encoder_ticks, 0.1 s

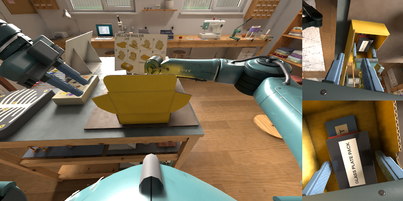R joints 96 14 -97 84 -79 74 -24, 477 30 50, -1 20 -98, 100 5 0, 86. L joints 120 74 -87 124 -57 80 145, 356 206 245, 21 -49 -85, 98 5 21, 33. Torso joints 254. Base. Head 0 42. Camera 113 0 409, 74 0 -67, 0 -100 0
3135,2208,948,3004,1144,2895,1773,86,3418,2891,1060,3453,1396,2962,3698,33,254,0,0,2048,2049,2525

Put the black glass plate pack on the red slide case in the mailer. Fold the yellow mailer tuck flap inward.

3166,2207,955,2999,1173,2912,1770,86,3418,2890,1060,3453,1397,2963,3698,33,254,0,0,2048,2049,2525
